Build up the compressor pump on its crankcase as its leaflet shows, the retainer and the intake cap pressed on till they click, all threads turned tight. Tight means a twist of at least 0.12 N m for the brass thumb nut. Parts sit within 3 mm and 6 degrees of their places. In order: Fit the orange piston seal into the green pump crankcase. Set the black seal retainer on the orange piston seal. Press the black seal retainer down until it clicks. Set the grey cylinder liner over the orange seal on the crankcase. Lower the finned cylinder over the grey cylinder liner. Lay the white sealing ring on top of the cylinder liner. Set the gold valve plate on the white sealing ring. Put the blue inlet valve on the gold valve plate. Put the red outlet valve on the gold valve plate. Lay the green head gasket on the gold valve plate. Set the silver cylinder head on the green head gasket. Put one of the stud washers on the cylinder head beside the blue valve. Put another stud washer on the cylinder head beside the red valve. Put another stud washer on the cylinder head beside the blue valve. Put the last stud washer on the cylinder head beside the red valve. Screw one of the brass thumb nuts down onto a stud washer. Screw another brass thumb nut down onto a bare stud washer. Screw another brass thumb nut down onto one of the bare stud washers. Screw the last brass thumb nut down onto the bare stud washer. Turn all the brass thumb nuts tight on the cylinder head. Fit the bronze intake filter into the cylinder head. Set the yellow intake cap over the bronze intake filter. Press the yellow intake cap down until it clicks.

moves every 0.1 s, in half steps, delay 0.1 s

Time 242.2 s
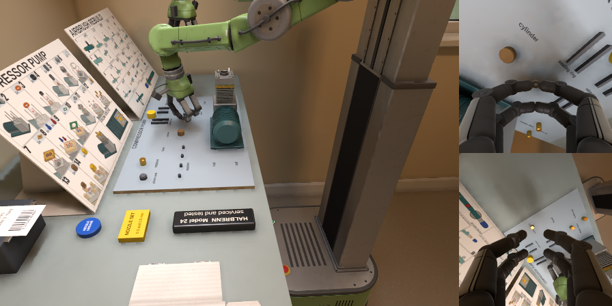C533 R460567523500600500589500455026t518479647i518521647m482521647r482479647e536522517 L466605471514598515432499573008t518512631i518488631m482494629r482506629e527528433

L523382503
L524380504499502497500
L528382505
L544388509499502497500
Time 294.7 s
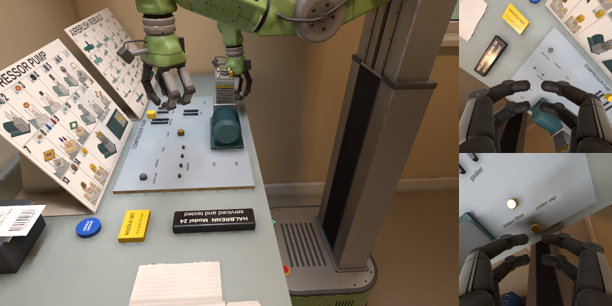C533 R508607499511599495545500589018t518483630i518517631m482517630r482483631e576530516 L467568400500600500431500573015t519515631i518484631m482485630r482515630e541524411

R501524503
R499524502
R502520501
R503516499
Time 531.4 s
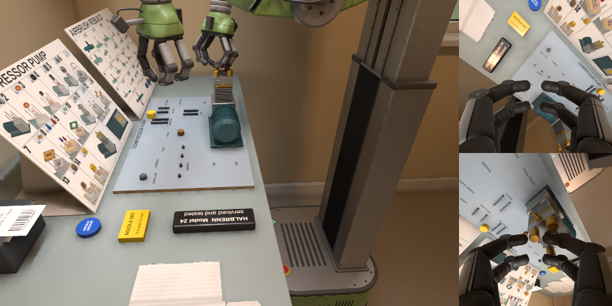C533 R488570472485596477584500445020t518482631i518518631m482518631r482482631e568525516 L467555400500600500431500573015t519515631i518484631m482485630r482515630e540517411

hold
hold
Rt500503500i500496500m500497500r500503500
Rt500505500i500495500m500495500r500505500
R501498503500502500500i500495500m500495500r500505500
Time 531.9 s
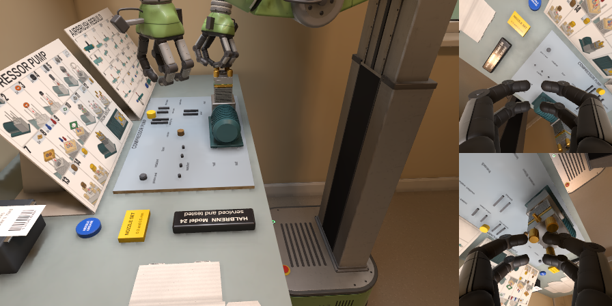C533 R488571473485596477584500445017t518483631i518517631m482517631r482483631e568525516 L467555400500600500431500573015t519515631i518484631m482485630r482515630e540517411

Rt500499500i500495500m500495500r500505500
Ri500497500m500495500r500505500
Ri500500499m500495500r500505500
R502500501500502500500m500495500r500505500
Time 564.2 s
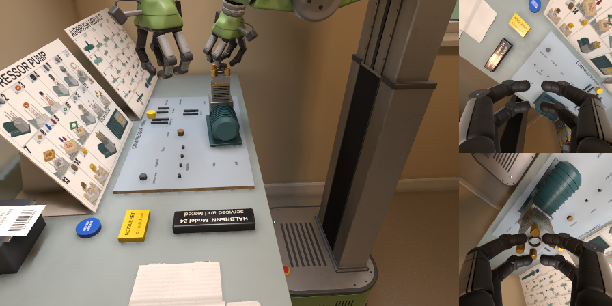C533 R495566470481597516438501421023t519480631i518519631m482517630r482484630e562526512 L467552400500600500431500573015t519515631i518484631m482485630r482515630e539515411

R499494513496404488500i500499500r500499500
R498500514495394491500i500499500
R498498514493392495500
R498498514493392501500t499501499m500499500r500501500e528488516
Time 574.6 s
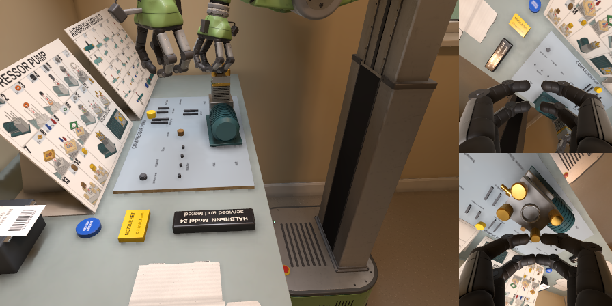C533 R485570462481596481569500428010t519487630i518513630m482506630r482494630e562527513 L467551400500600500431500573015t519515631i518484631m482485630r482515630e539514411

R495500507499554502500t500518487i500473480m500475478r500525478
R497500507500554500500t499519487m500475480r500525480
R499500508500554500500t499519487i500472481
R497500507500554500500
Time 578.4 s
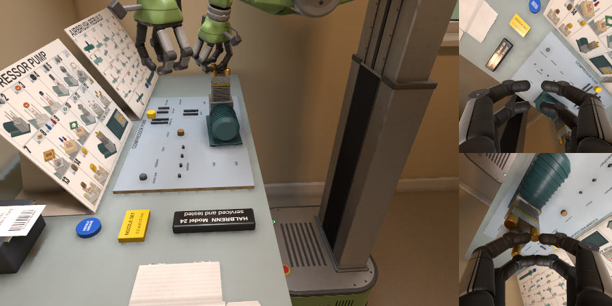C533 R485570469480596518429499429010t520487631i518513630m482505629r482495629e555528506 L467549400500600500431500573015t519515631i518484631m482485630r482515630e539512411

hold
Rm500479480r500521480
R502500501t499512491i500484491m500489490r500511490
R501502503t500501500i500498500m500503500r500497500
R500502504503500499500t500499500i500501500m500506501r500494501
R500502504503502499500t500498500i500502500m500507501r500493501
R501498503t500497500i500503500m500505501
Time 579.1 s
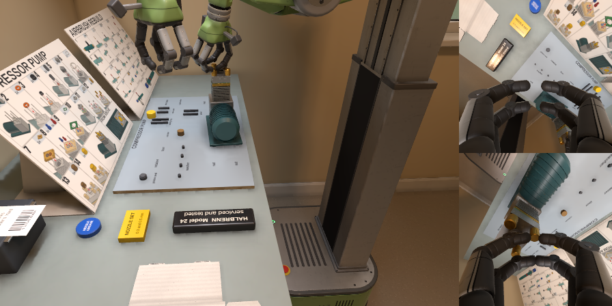C533 R485570469481596519429500429011t520486631i518513630m482508628r482491629e554527506 L468549400500600500431500573015t519515631i518484631m482485630r482515630e539512411

R501486503500500500500t500497500i500503500 L501498503
R502476501498488499500t499495500i500505500m500508501r500493501
R503474497498466495500t499497499i500503500m500508501r500493501
R505480493498442490500t499500499m500507501r500494501
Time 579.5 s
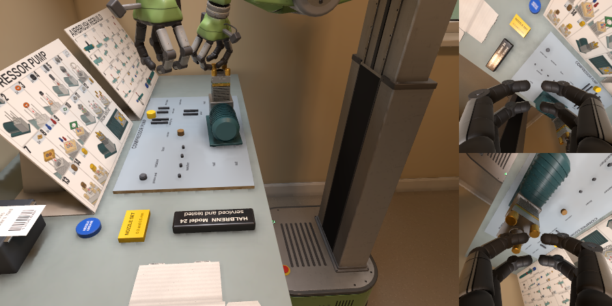C533 R485567469481596518433500426020t519481631i518517630m482515629r482485629e555526506 L467549400500600500431500573015t519515631i518484631m482485630r482515630e539512411

R504488491496416488500m500503501
R503496488496398488500r500499501
R503498488495392491500
R503498488493392497500m500499500r500501500
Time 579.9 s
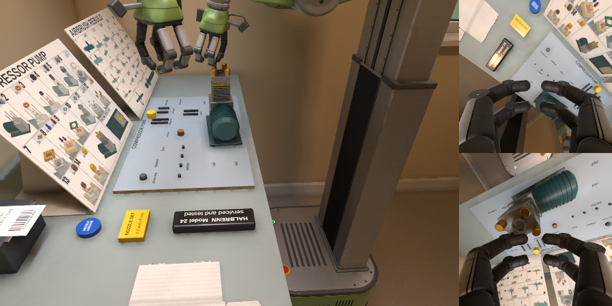C533 R486565466482598504490502401020t519482630i518518630m482519630r482480630e557525509 L468549400500600500431500573015t519515631i518484631m482485630r482515630e539512411

R503500488493392501500r500501500e515492515
R505500487492392508500
R505500489491396511500r500501500
R504504491493414512500
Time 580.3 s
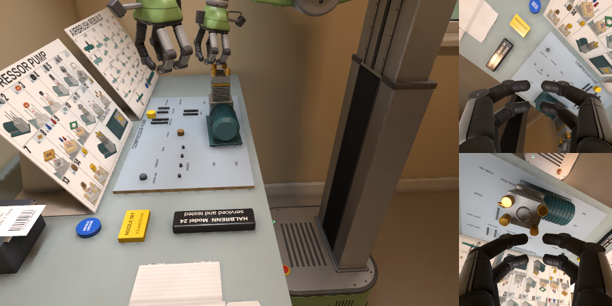C533 R486565463484598485563498422020t519482630i518518630m482519630r482481630e560524511 L467549400500600500431500573015t519515631i518484631m482485630r482515630e539512411

R502514494496446509500
R502522496498474506500
R501524498
R502520501
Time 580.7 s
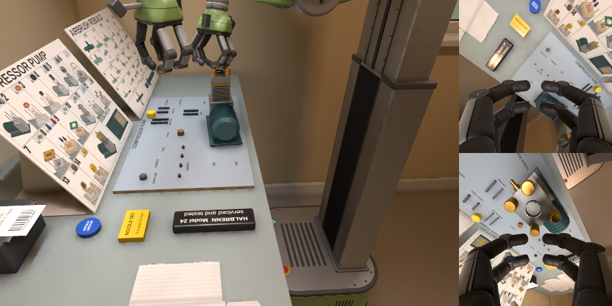C533 R486568461486596477586500448020t519482630i518518630m482519630r482482630e561525512 L467549400500600500431500573015t519515631i518484631m482485630r482515630e539512411

R502510501500500500500
R504502502
hold
hold
hold
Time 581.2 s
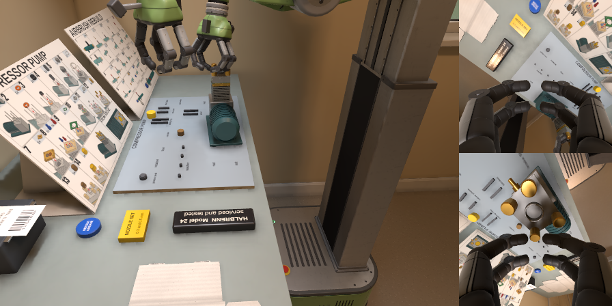C533 R486570461486596477586500449020t519482630i518518630m482519630r482482630e561525512 L467549400500600500431500573015t519515631i518484631m482485630r482515630e539512411

hold
hold
R502500501
hold
R502500501
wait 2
Rt500504500i500495500m500496500r500505500
R504500502499500502500
Rt500504500m500496500r500505500
R504500502500502500500t500498500m500495500r500505500
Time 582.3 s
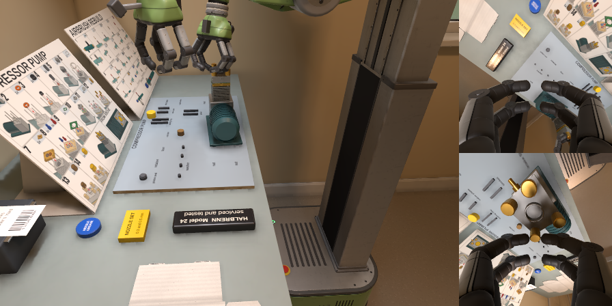C533 R486571461486596476586500449013t519485630i518514630m482515630r482486630e562526513 L467549400500600500431500573015t519515631i518484631m482485630r482515630e539512411

R502498501i500501500r500505500
R502498501500502500500m500495500r500505500
Rm500495500r500505500
R501500503500504500500m500495500r500505500
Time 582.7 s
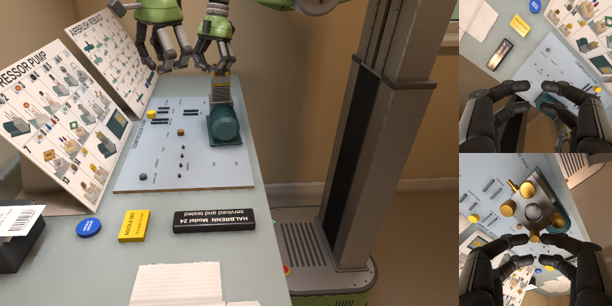C533 R486570461486596477585500447016t519483630i518515631m482511630r482491630e562526513 L467549400500600500431500573015t519515631i518484631m482485630r482515630e539512411

R498500504500522500500m500495500r500504500
R496498505499542502500t500502500i500499500m500499500r500501500
R496498505499552502500t500509496i500488494m500490493r500511493
R498500506500554500500t500516491i500478486m500480485r500520484
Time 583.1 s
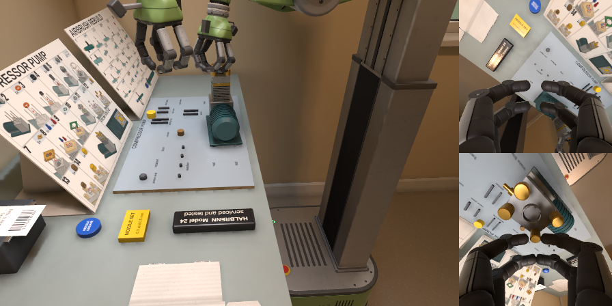C533 R485570462481596480573500432015t519484630i518515631m482507631r482494631e563527513 L467549400500600500431500573015t519515631i518484631m482485630r482515630e539512411

R497498507500554500500t500519488i500473480m500474478r500526477
R497498507500554500500
R497500507500554500500t499519488i500472480m500474480r500526479
R497500507500554500500
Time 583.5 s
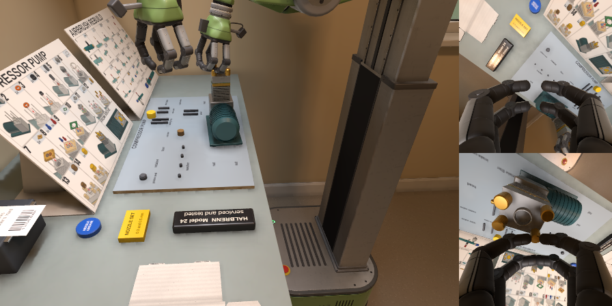C533 R485570464475596489542500409010t519487630i518513630m482506629r482496629e562528513 L468549400500600500431500573015t519515631i518484631m482485630r482515630e539512411

R499500508500556500500t500519487e493496495
R497500507500556500500r500526478
R499502508500554500500
R499502508500554500500
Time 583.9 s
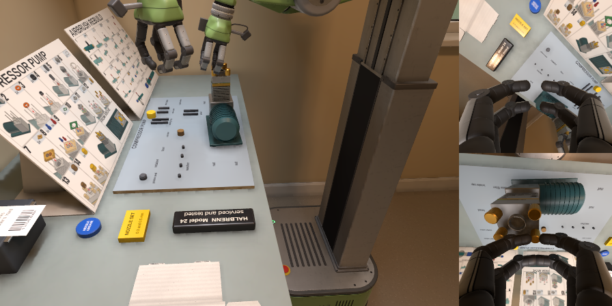C533 R484570465473596499504500400010t519487631i518513630m482505630r482495630e561528511 L468549400500600500431500573015t519515631i518484631m482485630r482515630e539512411

R501502509500556500500
R502502510500556500500
R502502510500556500500
R502502510500552500500
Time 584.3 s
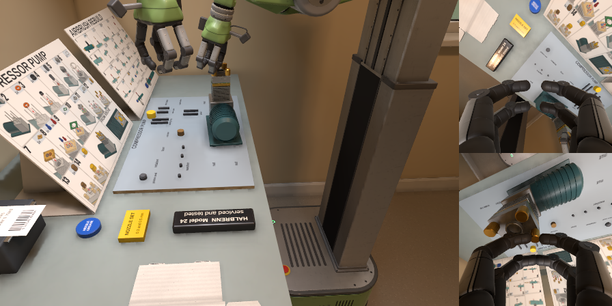C533 R485570467474596509465500406010t520487631i518513630m482505630r482495630e558528509 L468549400500600500431500573015t519515631i518484631m482485630r482515630e539512411

R501502507500534500500t498519485m500475479
hold
hold
hold
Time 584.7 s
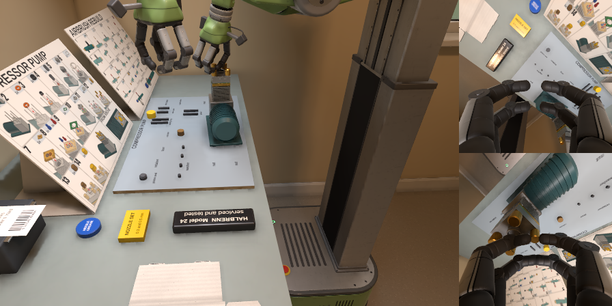C533 R485570468477596514447500415010t517487631i518513630m482505629r482496630e557528508 L468549400500600500431500573015t519515631i518484631m482485630r482515630e539512411

hold
R501502507500524500500
R504502510500544500500
R502502510502536501500
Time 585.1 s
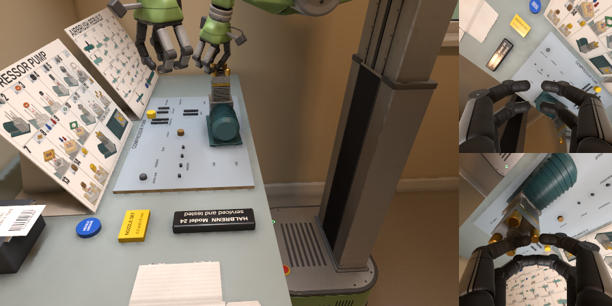C533 R485570468478596516438499422010t516487631i518513630m482505629r482496630e555527506 L468549400500600500431500573015t519515631i518484631m482485630r482515630e539512411

Rt503520484i500473481
hold
hold
hold
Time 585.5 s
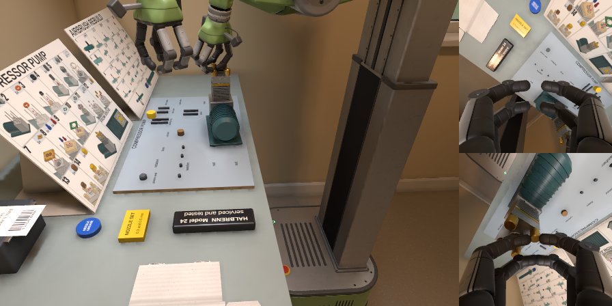C533 R485570469480596519430500429010t518487631i518513630m482505629r482496630e555527506 L468549400500600500431500573015t519515631i518484631m482485630r482515630e539512411

hold
R502500501500500500500 L502494501
hold
L501496503
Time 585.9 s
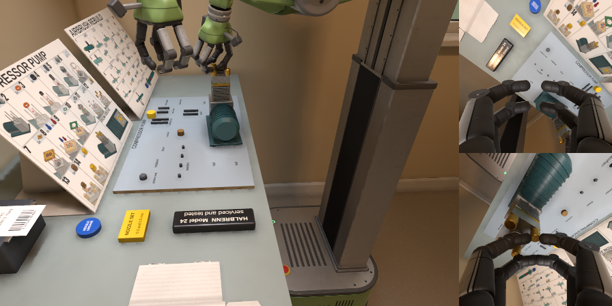C533 R485570469480596519430500429010t519487631i518513630m482505629r482496630e555527506 L468548400500600500431500573015t519515631i518484631m482485630r482515630e539512411

hold
R502498501500500500500 L502494501
hold
Rr500525478
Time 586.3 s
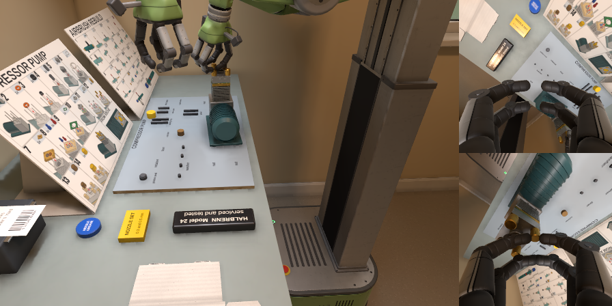C533 R485570469480596519430500428010t519487631i518513630m482505629r482496630e555527506 L467547400500600500431500573015t519515631i518484631m482485630r482515630e539511411

Rm500476479r500524478
Rt499519484i500474482m500477480r500523479
R502500501t500510493i500486493m500489492r500511491
R501502503500504500500t501500500i500499500m500502500r500498500
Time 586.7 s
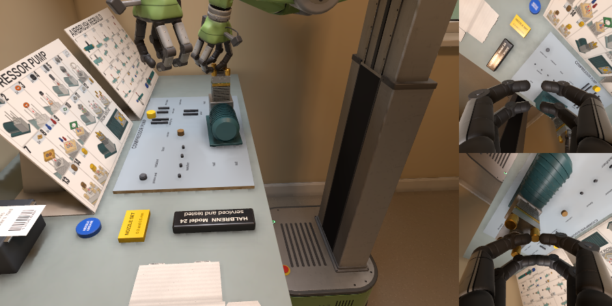C533 R486570469480596519430500428010t518487631i518513630m482505629r482495630e555527506 L467548400500600500431500573015t519515631i518484631m482485630r482515630e539511411

R500504504t501499500i500501500m500504500r500496500
Rt500498500i500502500m500505500r500495500
R503496503t500497500i500503500m500505500r500496500
R503484503t500496500i500504500r500496500
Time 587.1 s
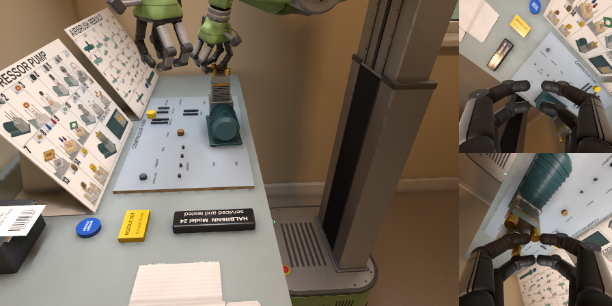C533 R485570469481596519429500429014t519485631i518515630m482510629r482491630e555527506 L467548400500600500431500573015t519515631i518484631m482485630r482515630e539511411

R504474500499486497500t500494500i500507500m500510501r500489501
R510474498499464493500t500498500i500504501m500508501r500491501
R516482494498436490500i500501501
R521490491495410487500t500501499
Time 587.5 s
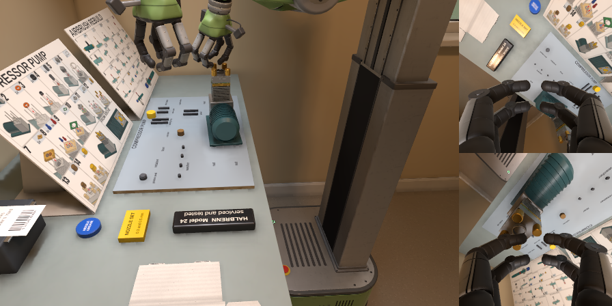C533 R487565468481597514449502414023t519481631i518520631m482519630r482481631e556525507 L467548400500600500431500573015t519515631i518484631m482485630r482515630e539511411

R523496492495396487500
R523500492495390491500i500499499
R524500490494390500500m500499500
R524500488492390503500r500501500e533492525
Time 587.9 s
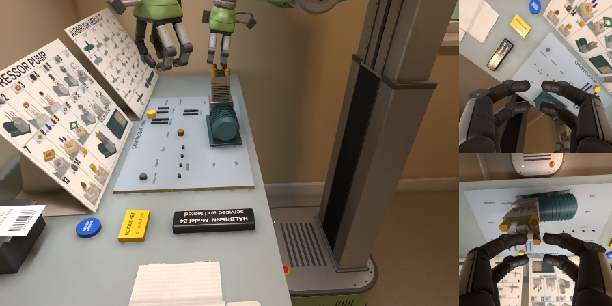C533 R491565465483598495523499403021t519482630i518518631m482519630r482481631e562525512 L467548400500600500431500573015t519515631i518484631m482485630r482515630e539511411

R524500488492394508500e532490522
R524500490493398512500
R518506492493422512500
R512516496494452508500
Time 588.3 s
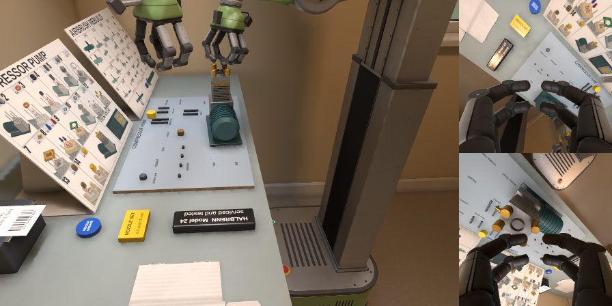C533 R496566463485597479580499441021t519481630i518518630m482518630r482482631e568523517 L468548400500600500431500573015t519515631i518484631m482485630r482515630e539511411

R504524500498478504500
R502526501
R502518501
hold
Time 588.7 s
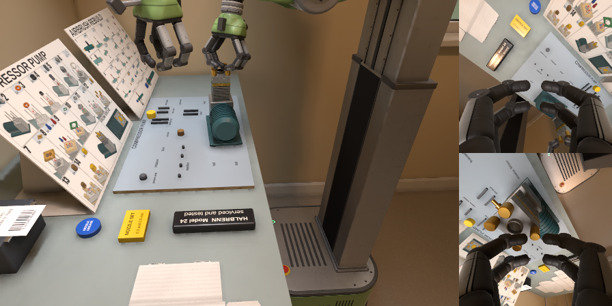C533 R496570463486596477586500449021t519481630i518518630m482518630r482482631e569525517 L467548400500600500431500573015t519515631i518484631m482485630r482515630e539511411

hold
hold
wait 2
Rt499505500i500495500m500495500r500505500
hold
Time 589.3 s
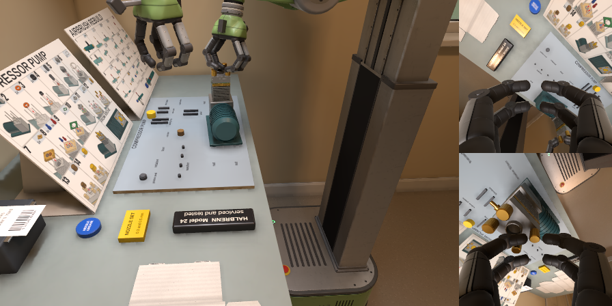C533 R496571463486596477586500449019t519482630i518517630m482518630r482482631e570525517 L467548400500600500431500573015t519515631i518484631m482485630r482515630e539511411

Rr500505500
R503498499500502500500t500498500i500495500m500495500r500505500
Ri500501500m500495500r500505500
Ri500501500r500505500
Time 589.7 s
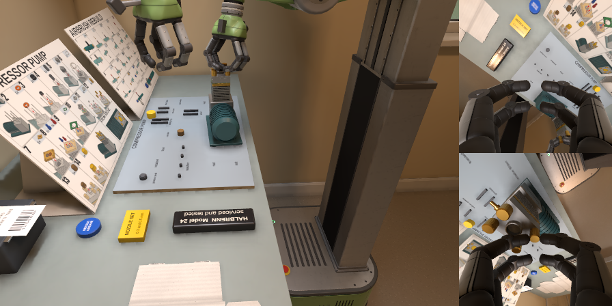C533 R496570462486596477585500448014t518483630i518513631m482511630r482489631e569525517 L467548400500600500431500573015t519515631i518484631m482485630r482515630e539511411

R500500500499502502500m500495500r500505500
R499500502499506502500m500495500r500505500
R498500504500522500500m500495500r500504500
R498500506500540500500t500505498i500494497m500495497r500505496
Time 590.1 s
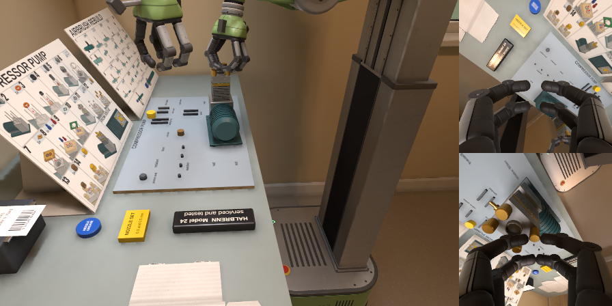C533 R496570463484596477582500442016t518483630i518515631m482507631r482493631e570525518 L467548400500600500431500573015t519515631i518484631m482485630r482515630e539511411

R498500506500552500500t500513494i500482490m500485489r500516488
R498498506500554500500t500519489i500474482m500477480r500524479
R497498507500554500500t500518488i500473480m500475478r500526478
R497500507500554500500t500519487i500472479m500474478r500527478
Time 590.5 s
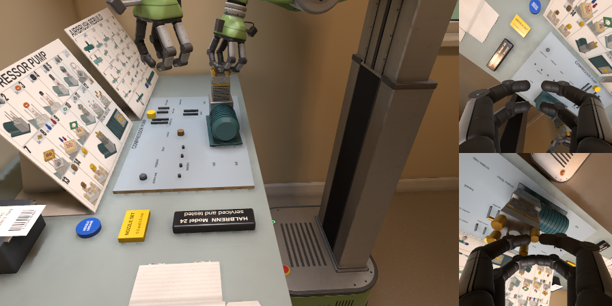C533 R495570464477596485554500416010t518486630i518513630m482505629r482495629e570527518 L467548400500600500431500573015t519515631i518484631m482485630r482515630e539511411

R497500507500554500500t501519487m500475480r500526479
R497500507500554500500
R499500508500556500500t502519486
R501502509500556500500
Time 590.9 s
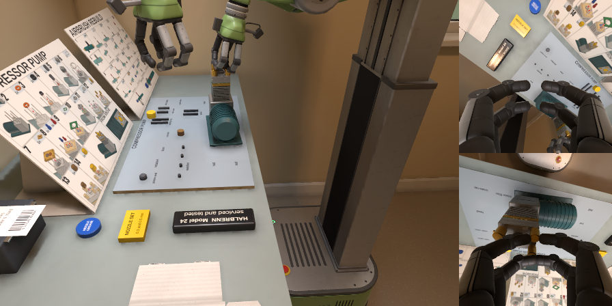C533 R494570466473596495518500402010t519487631i518513630m482506629r482496629e568528517 L468548400500600500431500573015t519515631i518484631m482485630r482515630e539511411

R501502509499556502500e490496494
R499500508499556502500
R501502509500554500500
R501502509500554500500
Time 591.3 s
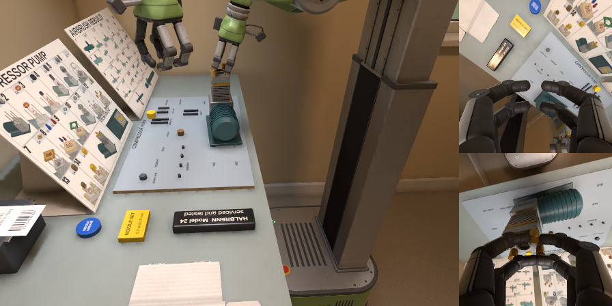C533 R494570467473596506480500402010t520487630i518513630m482506629r482496629e566527516 L468547400500600500431500573015t519515631i518484631m482485630r482515630e539511411

R500502511500556500500
R500502511500552500500
R501502509500534500500
Rt498520485i501472480m500474479
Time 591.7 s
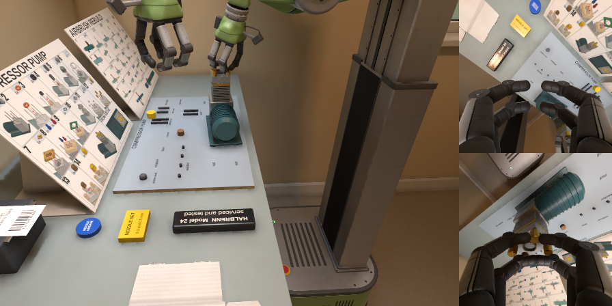C533 R495570469476596514449500414010t521486630i518512630m482506629r482496629e563527513 L468548400500600500431500573015t519515631i518484631m482485630r482515630e539511411

hold
hold
hold
R498502506500500500500
hold
